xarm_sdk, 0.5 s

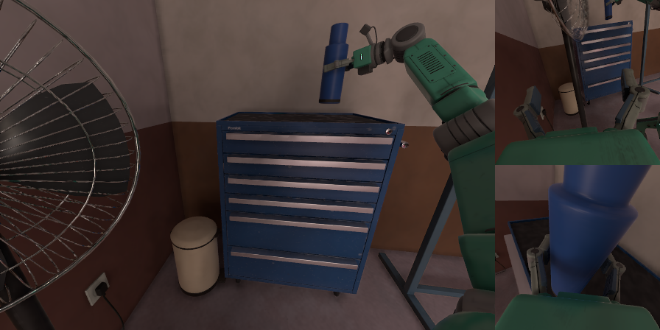R 527 -779 1152, 97 8 -22, 8 -100 0, 71. L 359 290 700, 47 -85 22, -88 -48 3, 116. Base. Head -38 20. Camera 114 -59 1060, 74 -58 -35, -62 -79 0
right.set_servo_cartesian([527.3, -778.5, 1152.4, -178.8, -77.5, 3.6])
right.set_gripper_position(523)
left.set_servo_cartesian([358.7, 289.8, 700.3, 9.0, -77.1, 109.7])
left.set_gripper_position(850)
base.move(0.0, 0.0, 0.0)
head.move(-38.0, 20.1)

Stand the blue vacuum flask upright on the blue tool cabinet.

right.set_servo_cartesian([514.5, -865.6, 1106.1, -178.9, -77.6, -8.6])
right.set_gripper_position(454)
left.set_servo_cartesian([358.8, 290.1, 700.3, 9.1, -77.0, 109.5])
base.move(0.0, 0.2, 0.0)
